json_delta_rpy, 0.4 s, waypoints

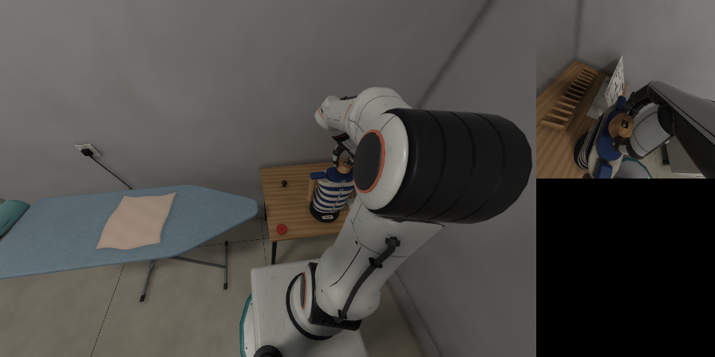R 505 -249 379, 10 -1 -100, -21 -98 -1, 51, tips 21 29 177, 34 101 178, 8 100 178, -15 61 80, -31 59 72. Base. Camera 18 146 921, 64 -8 -76, -13 -99 0

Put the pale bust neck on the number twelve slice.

{"arm": {"position": {"x": 0.0, "y": 0.0, "z": -6.0}, "rotation": {"roll": 0.0, "pitch": -0.1, "yaw": 0.1}, "grip": 0.26, "thumb": {"thumb_x": 1.0, "thumb_y": 17.1, "thumb_z": -3.0}, "index": {"index_x": -1.0, "index_y": -7.5, "index_z": -1.4}, "middle": {"middle_x": 0.0, "middle_y": -7.4, "middle_z": -2.0}, "ring": {"ring_x": -0.3, "ring_y": 0.1, "ring_z": 0.0}, "little": {"little_x": 0.8, "little_y": -0.3, "little_z": 0.4}}, "base": {"forward": 0.1, "left": 0.1, "turn_left": 0.0}}
